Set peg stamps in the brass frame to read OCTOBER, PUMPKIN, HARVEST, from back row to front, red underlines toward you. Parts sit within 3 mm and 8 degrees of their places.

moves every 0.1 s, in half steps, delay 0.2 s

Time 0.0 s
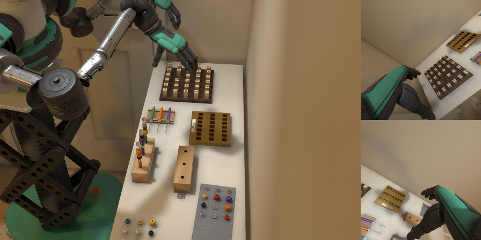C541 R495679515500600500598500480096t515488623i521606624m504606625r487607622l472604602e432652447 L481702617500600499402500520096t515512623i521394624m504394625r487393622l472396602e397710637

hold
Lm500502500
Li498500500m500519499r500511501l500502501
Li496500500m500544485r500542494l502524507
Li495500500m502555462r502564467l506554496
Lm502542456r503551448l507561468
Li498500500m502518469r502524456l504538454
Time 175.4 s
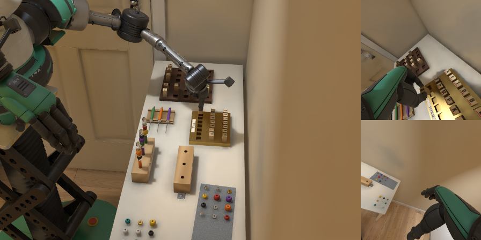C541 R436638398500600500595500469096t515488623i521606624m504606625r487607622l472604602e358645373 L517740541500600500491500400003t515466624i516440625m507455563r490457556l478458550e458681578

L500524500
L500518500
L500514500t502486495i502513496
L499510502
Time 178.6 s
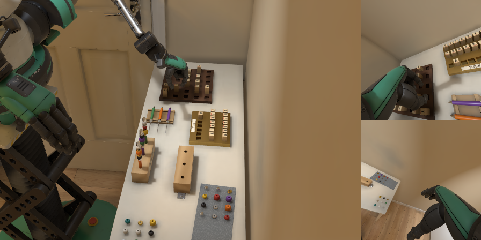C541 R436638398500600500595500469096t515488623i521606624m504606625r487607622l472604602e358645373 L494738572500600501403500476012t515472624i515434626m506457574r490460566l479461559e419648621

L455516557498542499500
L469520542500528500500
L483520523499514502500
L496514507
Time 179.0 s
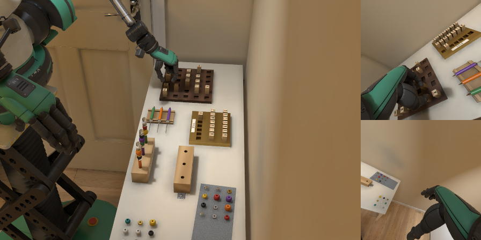C541 R436638398500600500595500469096t515488623i521606624m504606625r487607622l472604602e358645373 L485740583500600501400500506012t515472624i515434626m506457574r490460566l479461559e408636622

hold
L500500500500500500500
hold
L500500500
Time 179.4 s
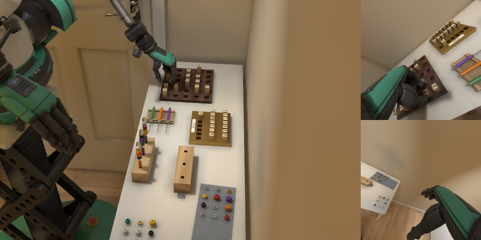C541 R436638398500600500595500469096t515488623i521606624m504606625r487607622l472604602e358645373 L485742584500600500400500508012t515472624i515434626m506457574r490460566l479461559e409637622

L501508503
L501514506
L502518504
L502518501
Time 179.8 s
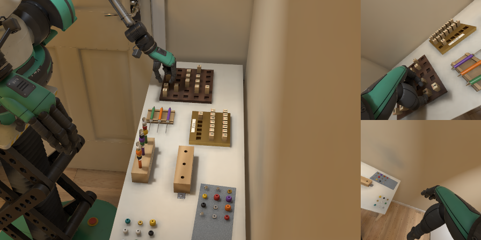C541 R436638398500600500595500469096t515488623i521606624m504606625r487607622l472604602e358645373 L485744584500600500400500508012t515472624i515434626m506457574r490460566l479461559e409637622

L500516500
L500512500
L500508500
hold
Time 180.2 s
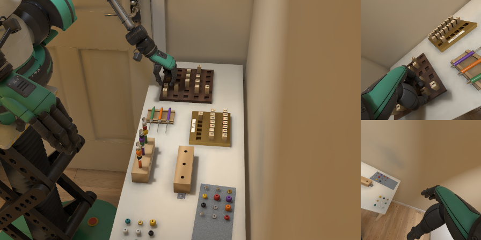C541 R436638398500600500595500469096t515488623i521606624m504606625r487607622l472604602e358645373 L485747584500600500400500508012t515472624i515434626m506457574r490460566l479461559e410640622

L500502500
hold
hold
hold
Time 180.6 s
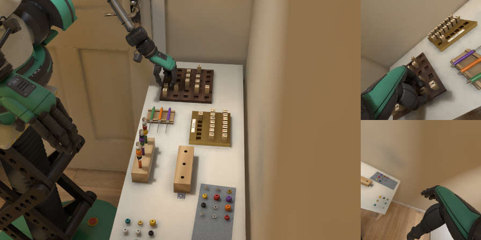C541 R436638398500600500595500469096t515488623i521606624m504606625r487607622l472604602e358645373 L485748584500600500400500508012t515472624i515434626m506457574r490460566l479461559e411640622

Lt500496501i500506500
hold
Lt500495500i500507500
Lt500494500i501507500
Lt500494500i501505500
Lt500494498i501506498r500500499
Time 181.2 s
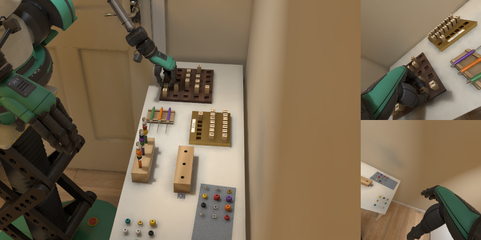C541 R436638398500600500595500469096t515488623i521606624m504606625r487607622l472604602e358645373 L485748584500600500400500508006t515469625i515439626m506457574r490460566l479461559e411640622

Lt501489496i502511496m500500497r500500497l500499498
Lt501485494i502516493l501500497
L500494500i502515494m500500497r500500497l501500497
L498486499t501484495i502515494m500500497r500500497l501499497
